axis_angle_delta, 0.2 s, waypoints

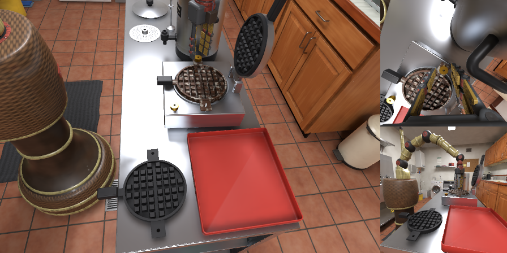R 701 -202 944, 1 0 -100, 95 31 1, 44. Camera 361 -826 1445, 29 51 -81, 92 -39 8

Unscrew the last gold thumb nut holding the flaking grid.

position: 0.1 -0.2 -1.3; rotation: 0.08 0.14 -0.99 0.5; gripper: 3.8
